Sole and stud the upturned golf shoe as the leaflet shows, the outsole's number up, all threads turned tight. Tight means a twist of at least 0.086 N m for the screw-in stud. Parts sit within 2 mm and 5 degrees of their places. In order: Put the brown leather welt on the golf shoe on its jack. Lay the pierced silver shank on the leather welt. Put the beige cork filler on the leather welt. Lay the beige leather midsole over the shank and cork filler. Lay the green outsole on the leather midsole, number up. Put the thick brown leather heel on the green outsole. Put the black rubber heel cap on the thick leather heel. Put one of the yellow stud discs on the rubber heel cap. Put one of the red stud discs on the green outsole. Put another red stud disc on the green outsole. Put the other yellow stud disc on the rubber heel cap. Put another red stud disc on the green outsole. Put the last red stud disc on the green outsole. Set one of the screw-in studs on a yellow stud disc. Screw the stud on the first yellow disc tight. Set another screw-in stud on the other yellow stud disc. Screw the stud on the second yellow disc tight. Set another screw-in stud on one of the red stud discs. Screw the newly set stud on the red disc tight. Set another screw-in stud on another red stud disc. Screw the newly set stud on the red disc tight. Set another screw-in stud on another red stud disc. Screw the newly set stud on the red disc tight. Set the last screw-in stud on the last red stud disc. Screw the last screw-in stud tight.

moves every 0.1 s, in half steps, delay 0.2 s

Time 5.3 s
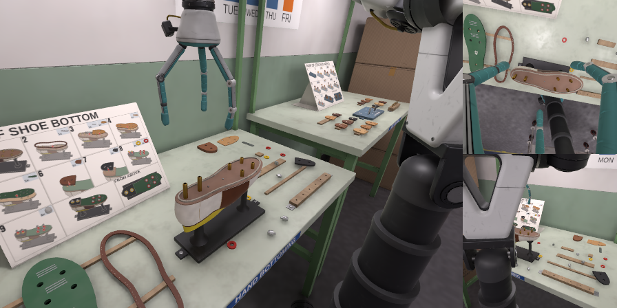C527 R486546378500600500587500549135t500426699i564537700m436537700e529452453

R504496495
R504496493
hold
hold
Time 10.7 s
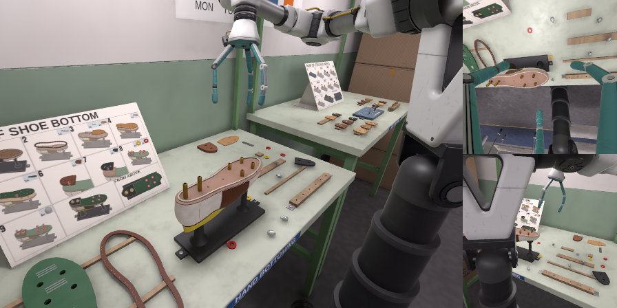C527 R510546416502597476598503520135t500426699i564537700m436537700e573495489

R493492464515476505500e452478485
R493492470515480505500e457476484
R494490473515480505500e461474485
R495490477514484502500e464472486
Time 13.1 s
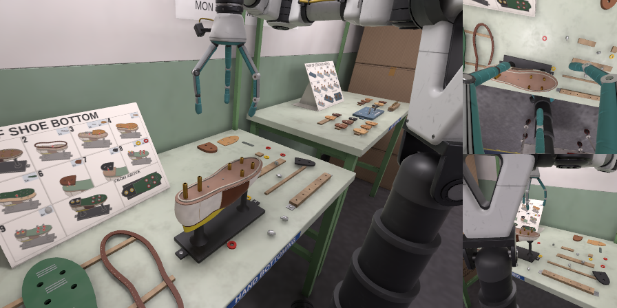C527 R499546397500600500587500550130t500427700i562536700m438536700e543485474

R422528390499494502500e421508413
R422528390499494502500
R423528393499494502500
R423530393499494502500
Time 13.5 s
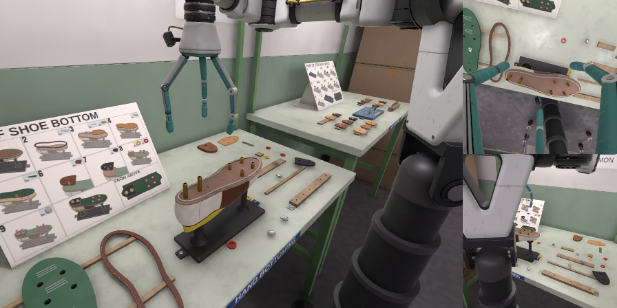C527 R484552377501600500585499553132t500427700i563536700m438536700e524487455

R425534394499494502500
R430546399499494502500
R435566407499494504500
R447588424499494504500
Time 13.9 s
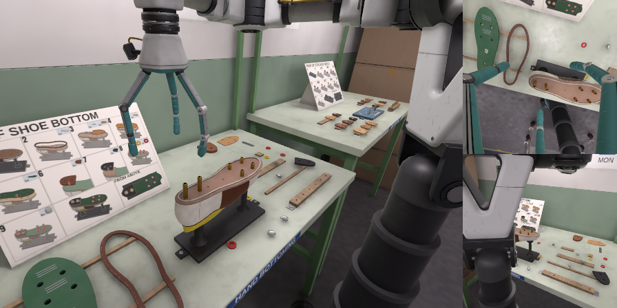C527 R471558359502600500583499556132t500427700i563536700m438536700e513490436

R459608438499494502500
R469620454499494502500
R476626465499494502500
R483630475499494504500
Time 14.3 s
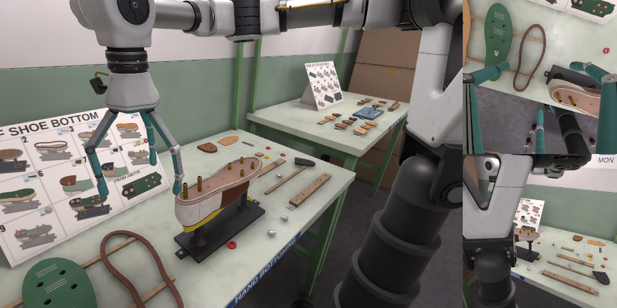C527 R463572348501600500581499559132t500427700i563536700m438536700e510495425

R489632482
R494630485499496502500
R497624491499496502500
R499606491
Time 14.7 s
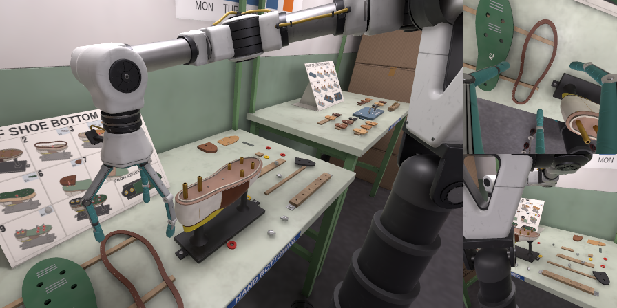C527 R459595344501600500579499561132t500427700i563536700m438536700e510506417

R501586496
R501554496
R503528499
R501508498
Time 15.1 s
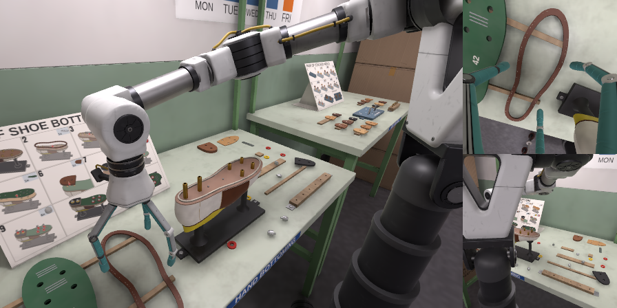C527 R459614343501600500578500562132t500427700i563536700m438536700e512517411

hold
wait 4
R500496500
hold
hold
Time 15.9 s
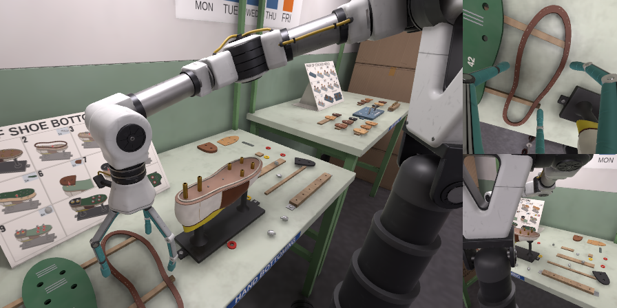C527 R459615343500600499578500562132t500427700i563536700m438536700e512518410

R503498499
hold
Ri501501500m499500500
R497506501502498501500
R493516508502494501500
R491524510
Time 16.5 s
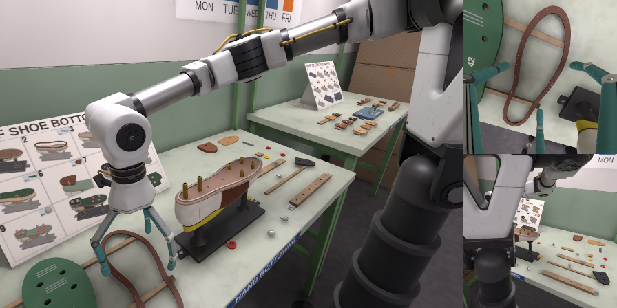C527 R459615343500600500578500562133t500427700i563537700m437536700e512517411

R494528506500494500500
R497524501
hold
hold
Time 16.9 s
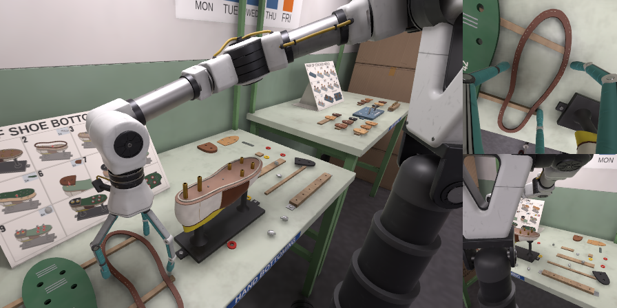C527 R457620345501600500576500565133t500427700i564537700m437536700e513520409

hold
R503498499t500506500i496497500m505497500
Rt500511500i491494500m510494500
Rt500511500i490494500m510494500
Rt500499500i499500500m500500499
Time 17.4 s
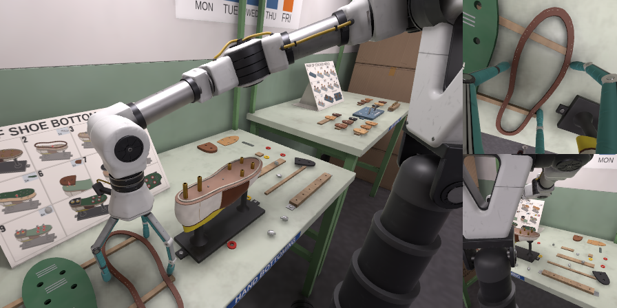C527 R457621345500600500576500565127t500430700i562536700m439535700e513520409

Rt500504500i496497500m503497500
Rt500508501i492493501m508494501
R503492499i493493501
R501484498t500510500i492492500m508494500
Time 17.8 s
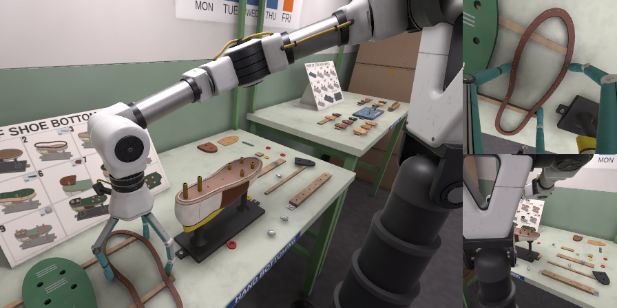C527 R457621345500600500576500565121t500433700i558535700m443533699e513520409

R501474498t500509500m506495500
R501466498
R503468499m505494500
hold
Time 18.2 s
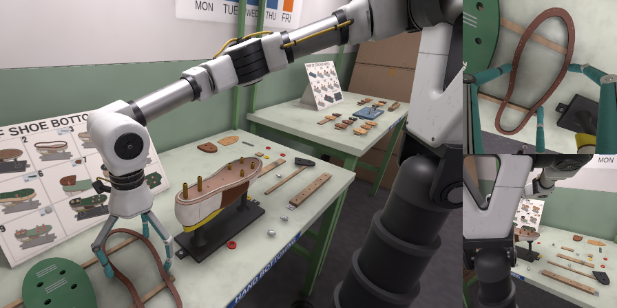C527 R457619345500600500576500565117t500434699i557534699m446532700e513519409

Ri494491500
hold
hold
R503474499500504500500i494492501m504494501
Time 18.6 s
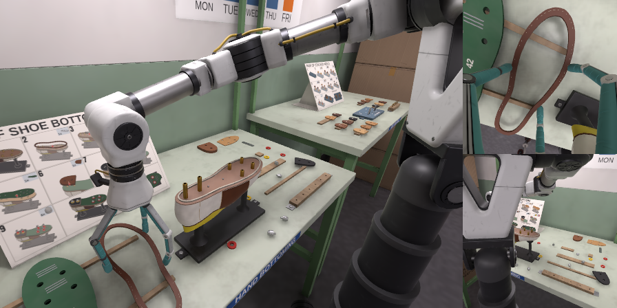C527 R457615345500600500576500565117t500433699i556533699m446532700e512517411

R503446499500508500500
R503412499500520500500
R506390500500532500500m503494500
R510374501500544500500
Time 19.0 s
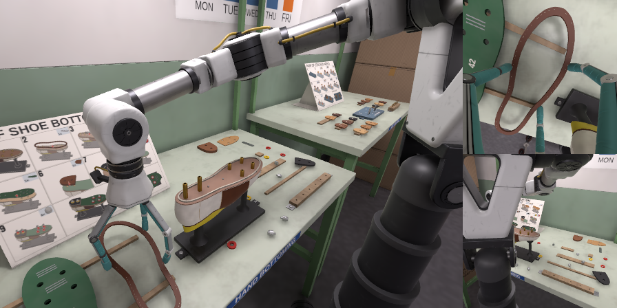C527 R457612345500600500577500564117t500433699i557533699m446532700e512516412

R515368505500552500500
R518370510500556500500
R523374512501558498500
R530382516501558498500
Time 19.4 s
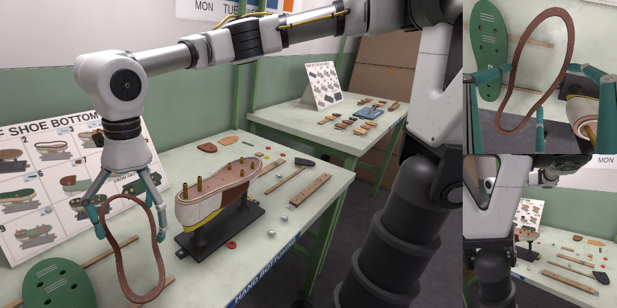C527 R459589346499600499591501541117t500433699i557533700m445531700e510504420

R539390521501558498500
R553406530501558498500
R565422538501558498500
R579450547501558498500
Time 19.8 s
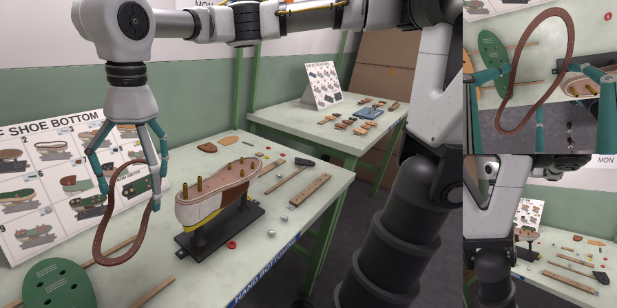C527 R464570349499600499600501508117t500433699i557533700m445531700e510496427

R590472554501558498500
R598494561501558498500
R604506563499558497500
R607512564499558497500
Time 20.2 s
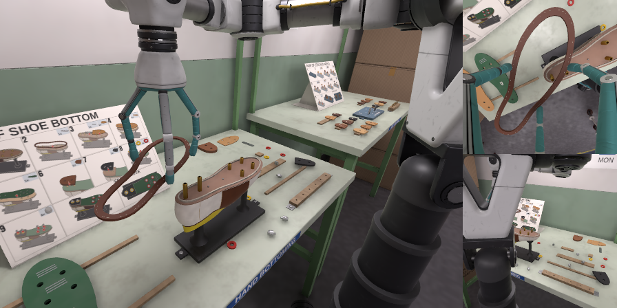C527 R475562356499600499597501478117t500433699i557533700m445531700e514494437

R611518568499556497500
R612526568501552498500
R607534564501546498500
R587550549501530496500
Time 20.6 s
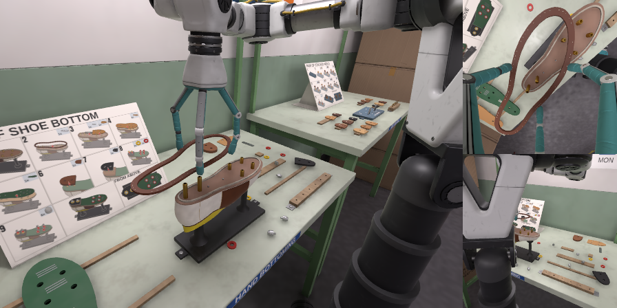C527 R493564368499600499584500446117t500433699i557533700m445531700e523497452

R558564534
R529570516
R513564504
R505540497
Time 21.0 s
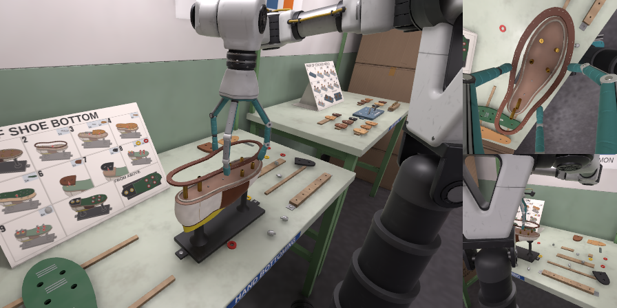C527 R509573378500600499571499430117t500433699i557533700m445531700e534503464

R501518496m502494500
hold
hold
hold
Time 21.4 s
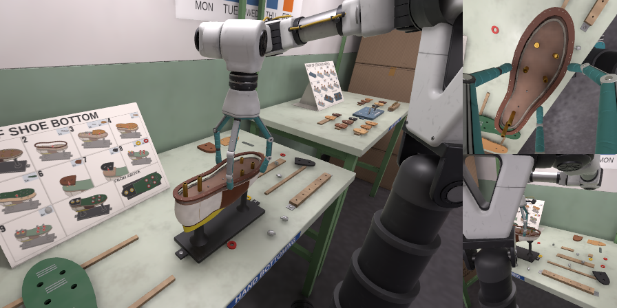C527 R509580379500600499571499430117t500433699i557533700m445531700e535506464

R503504499
R503510497
R503512499
R501512498
R501506498
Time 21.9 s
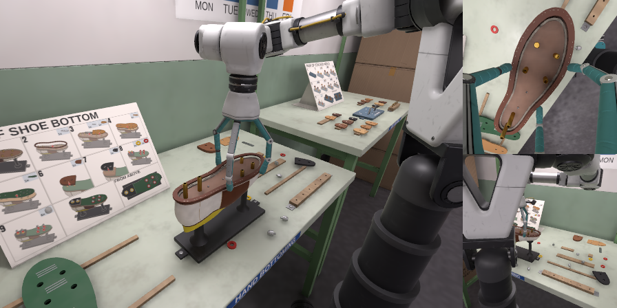C527 R510581378500600499571499430118t500433699i557533700m445531700e535506464

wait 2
Rt500508501i496494501m502496500
Rt500503500i499498500m501499500
Rt500499500i501500500m499500500
Rt500499500i501501500m499501500
Rt500498500i502501500m498501500
Rt500498500i502501500m497501500
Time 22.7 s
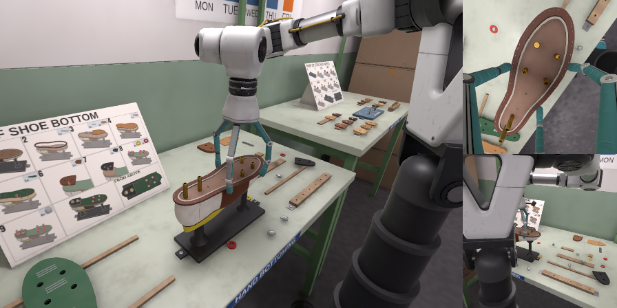C527 R509583379500600499571499430121t500431699i558534700m444532700e535507464

Rt500495500i505502500m493503500
Ri505502500m494504500
hold
Rm498502500
hold
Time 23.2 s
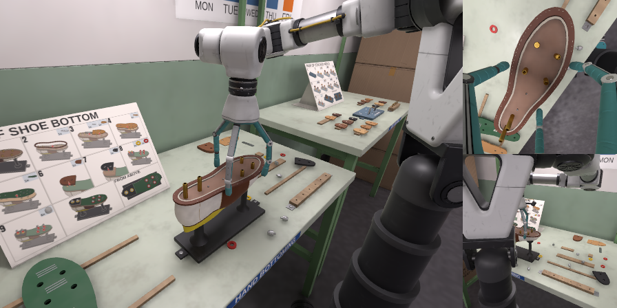C527 R509583379500600499571499430134t500426699i563536700m436536700e535507464

hold
R501476496
R502452501t500504500i498499499m501500499
R503430516499504502500t500509500i493497499m506497499
R508428540500506500500t500513501i490495500m510495500
R513442578500514500500t500513500i489494500m511494500
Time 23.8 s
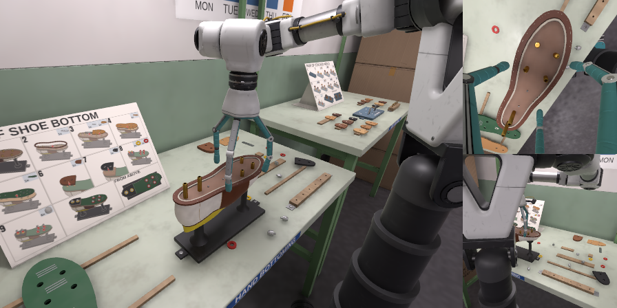C527 R509577379500600499571499430128t500430699i561535699m438536699e535504464

R517466609501522498500t500512500i489493500m511493500e593462583
R519488628500530500500t500511500i489494500m510494500
R519502635502534501500t500512500i489494500m511494500
R519510635502538501500t500512500i489494500m511494500
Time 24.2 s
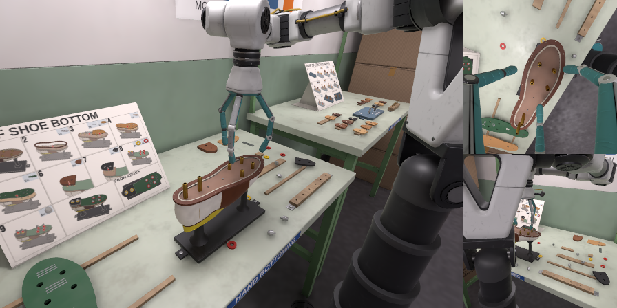C527 R511570395500600499563499422096t500446699i547527699m452528699e548498477

R517516634503540499500t500512500i490494500m510494500
R518520632501542498500t500512500i490494500m510494500
R518524632501544498500t500512500i490494500m510494500
R520526633502546501500t500512500i490494500m510494500
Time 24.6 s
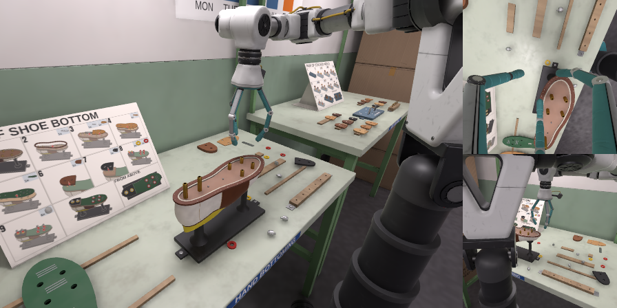C527 R514572416500600499546499411069t500460700i536521699m463521699e565495486

R520526633502546501500t500510500i490494500m510494500
R520528633502548501500t500505500i496497500m504498500
R518530632502548501500t500503500i496498500m504498500
R518532632502548501500t500502500i498499500
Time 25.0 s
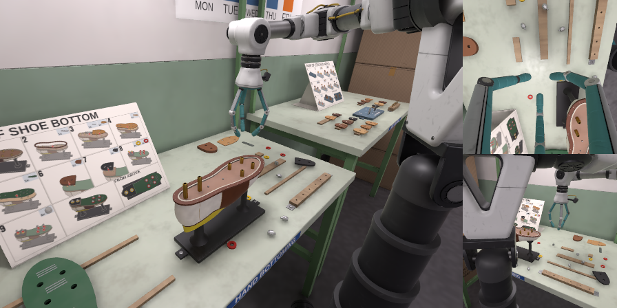C527 R517577442500600499517499401039t500475700i523513699m476514699e589491493

R518532632502548501500t500507498i492496498m508495498
R518534632500548500500t500501500i500499500m500499500
R519538630500548500500t500498500i501500500m501499500
R517540630502546501500t500496501i503501501
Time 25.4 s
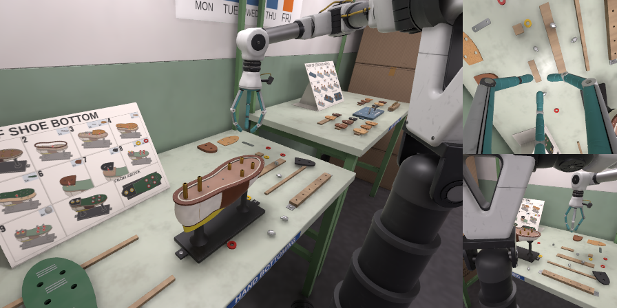C527 R519582462500600499492499400029t500480699i518511698m481511698e599488494

R519544628502544501500
R518546626502542501500
R519552624502540501500
R515558621502538501500
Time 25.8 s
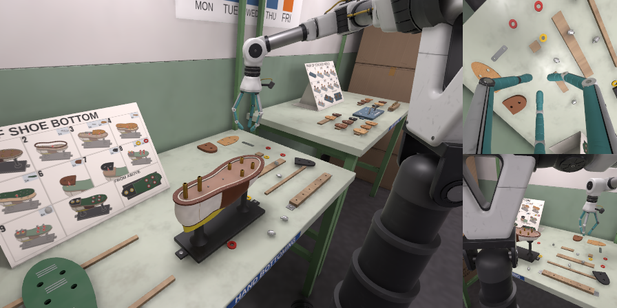C527 R522590485500600499465499406034t500476699i521512699m480511699e605486494

R515566614502534501500
R515576602502528501500
R514582587502522501500
R509576557
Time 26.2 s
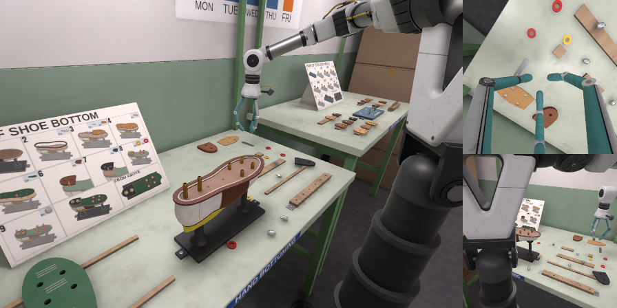C527 R525601506500600499446499416034t500476699i521512699m480511699e604487494

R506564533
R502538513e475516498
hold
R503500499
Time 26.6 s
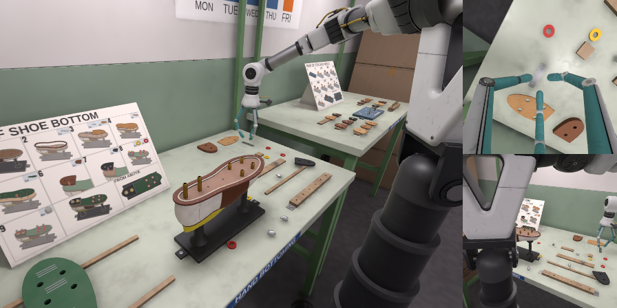C527 R526615516501600499440500420034t500476699i521512699m480511699e598493493

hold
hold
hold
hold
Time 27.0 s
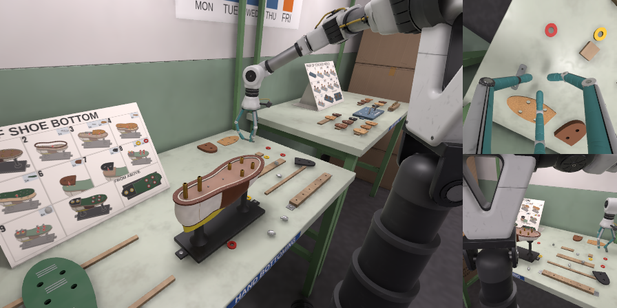C527 R526615516500600500440500420034t500476699i521512699m480511699e598493494

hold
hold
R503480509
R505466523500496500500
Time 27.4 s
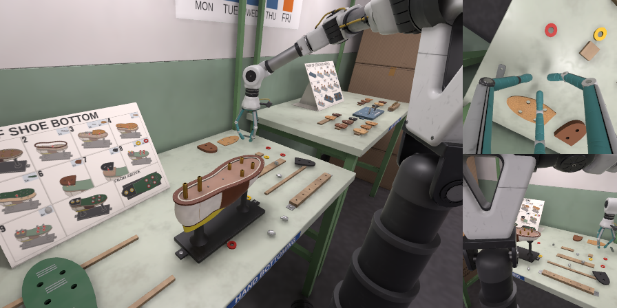C527 R526615516500600500440500420034t500476699i521512699m480511699e598493494

R507478551502492501500
R508508566500488500500
R508538559500488500500
R506546540
